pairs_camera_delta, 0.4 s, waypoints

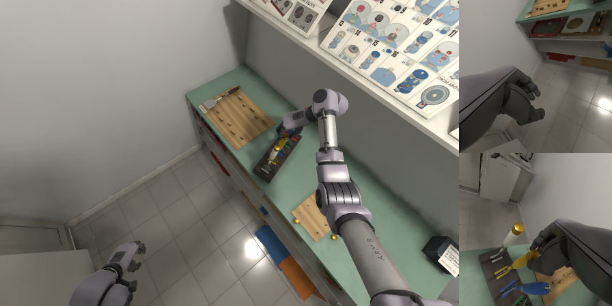R 251 -75 778, 0 44 90, -100 -8 4, 18, tips 15 30 124, 22 63 125, 5 63 125, -11 40 65, -27 37 59. L -339 399 672, 3 62 79, 7 78 -62, 26, tips 15 -26 124, 22 -68 126, 5 -68 126, -11 -40 66, -27 -38 59. Base. Camera 993, 0 -44 -90

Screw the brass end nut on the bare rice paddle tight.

R: position x=-1 y=+0 z=+1 rotation rx=+0.0 ry=+4.4 rz=+9.1 grip=-18 thumb thumb_x=+5 thumb_y=+42 thumb_z=-23 index index_x=-2 index_y=-21 index_z=-10 middle middle_x=+0 middle_y=-22 middle_z=-12 ring ring_x=+0 ring_y=+0 ring_z=-4 little little_x=+0 little_y=+0 little_z=-3 | L: position x=+0 y=+0 z=+0 grip=+1 thumb thumb_x=+0 thumb_y=+0 thumb_z=+0 index index_x=+0 index_y=+0 index_z=+0 middle middle_x=+0 middle_y=+0 middle_z=+0 ring ring_x=+0 ring_y=+0 ring_z=+0 little little_x=+0 little_y=+0 little_z=-1 | base forward=+0 left=+0 turn_left=+0.0
